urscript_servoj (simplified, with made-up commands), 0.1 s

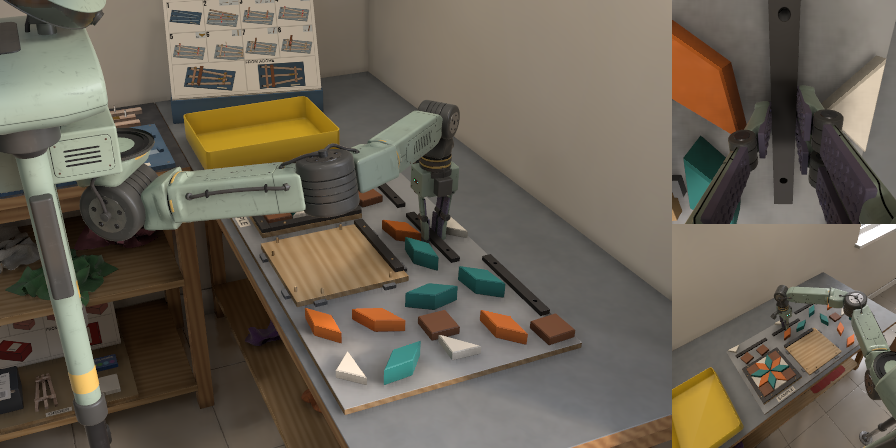R joints 36 99 -96 75 -80 87 -52, 837 20 33, 0 0 -100, 100 1 0, 18. Torso joints 618. Base. Camera 128 -1296 886, 31 81 -49, 93 -36 -1
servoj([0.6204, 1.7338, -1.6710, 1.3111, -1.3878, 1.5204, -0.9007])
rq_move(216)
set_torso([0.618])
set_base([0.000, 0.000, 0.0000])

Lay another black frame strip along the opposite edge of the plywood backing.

servoj([0.6205, 1.7404, -1.6660, 1.3098, -1.3827, 1.5271, -0.9017])
rq_move(235)
